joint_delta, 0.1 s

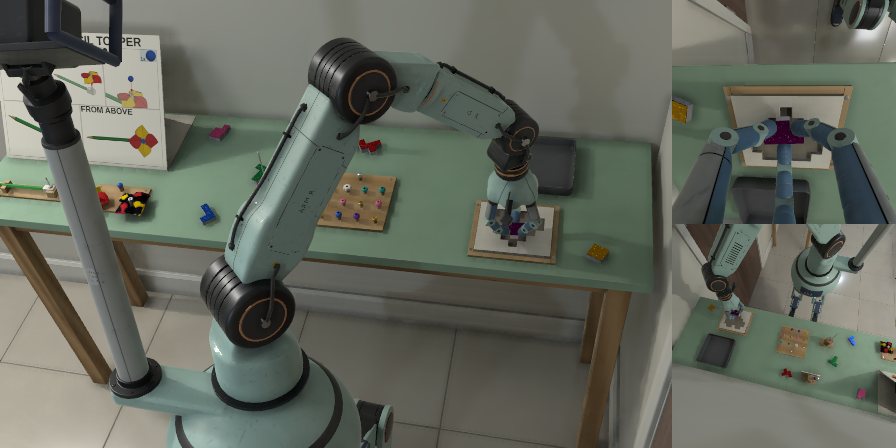R joints 45 29 99 9 42 -111, 344 -379 49, 1 -6 -100, 50 86 -4, 21, tips 0 -18 147, 15 9 146, -17 10 146. Torso joints 155. Base. Camera -732 -447 1239, 63 25 -73, 24 -96 -12

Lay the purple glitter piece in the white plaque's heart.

R501514484497518506499t500501500i500501500m501499500 B500500500
